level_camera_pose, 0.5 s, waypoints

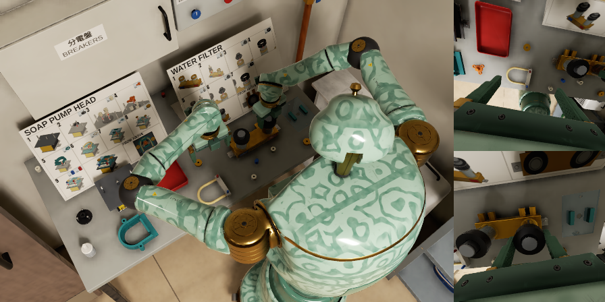R 112 1405 871, 1 100 -1, 78 0 62, 56. L -82 1313 703, 0 100 0, 87 0 49, 110. Base. Camera 1502, -2 88 47, 100 2 0
R528851468501600499578500562056 L480828426500600500587500549110 B500500500

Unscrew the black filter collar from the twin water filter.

R528851468500600499534501594067
